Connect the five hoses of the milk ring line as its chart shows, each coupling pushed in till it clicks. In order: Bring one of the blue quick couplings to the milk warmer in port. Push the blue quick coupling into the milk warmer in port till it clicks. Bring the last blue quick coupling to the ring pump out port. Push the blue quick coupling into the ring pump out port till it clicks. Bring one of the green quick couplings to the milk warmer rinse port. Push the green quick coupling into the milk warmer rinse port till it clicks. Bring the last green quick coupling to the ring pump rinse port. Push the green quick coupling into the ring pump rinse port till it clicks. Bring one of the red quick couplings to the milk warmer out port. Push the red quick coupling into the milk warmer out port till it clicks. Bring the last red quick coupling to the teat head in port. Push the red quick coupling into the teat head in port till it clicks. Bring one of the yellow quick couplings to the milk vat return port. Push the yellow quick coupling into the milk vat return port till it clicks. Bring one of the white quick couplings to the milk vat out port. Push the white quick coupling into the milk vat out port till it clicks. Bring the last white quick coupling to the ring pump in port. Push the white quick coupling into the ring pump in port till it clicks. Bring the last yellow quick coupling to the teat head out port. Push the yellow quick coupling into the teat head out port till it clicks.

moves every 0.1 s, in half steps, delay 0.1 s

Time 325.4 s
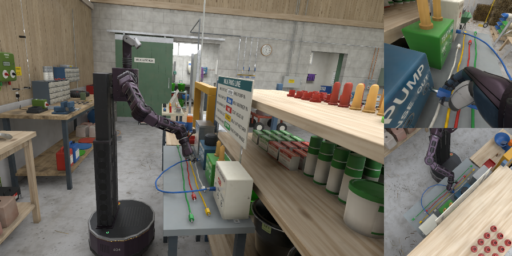C515 R512632578550583525505526404014t512526604i519552606m505553606r491536547l482535543e433562565

R510498504
R510498504
R513498504500502500500
R516498504500506500500
R517498506499510501500
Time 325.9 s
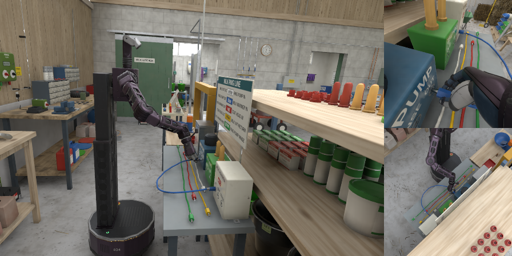C515 R515632579549584525506526404014t512526604i520551605m505553606r491536547l482535543e435563567

R517498508499510501500t503517494m500491496
R520498508499508501500t505519493i499490496m500490495
R517498508t507521492i498489496m500488495
Rt508521491m499488494
Rt509521492i498488496
